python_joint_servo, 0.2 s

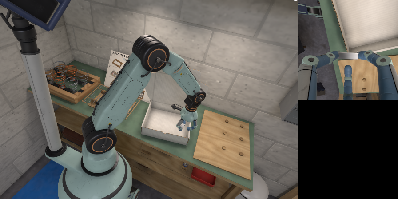R joints 39 23 111 7 40 -10, 341 -293 938, 0 -1 -100, 83 -56 0, 39, tips 0 -31 146, 26 17 146, -17 9 143. Torso joints 277. Base. Camera -348 -325 1715, 69 27 -67, 42 -90 7
arm.servo_j([0.686, 0.410, 1.929, 0.116, 0.697, -0.178])
arm.gripper.move(0.039)
arm.move_thumb(0.000, -0.031, 0.146)
arm.move_index(0.026, 0.017, 0.146)
arm.move_middle(-0.017, 0.009, 0.143)
torso.move(0.277)
base.move(0.000, 0.000, 0.000)

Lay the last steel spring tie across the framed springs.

arm.servo_j([0.585, 0.341, 2.006, 0.105, 0.690, -0.078])
arm.gripper.move(0.023)
arm.move_thumb(0.000, -0.023, 0.144)
arm.move_index(0.019, 0.006, 0.143)
arm.move_middle(-0.018, 0.010, 0.142)
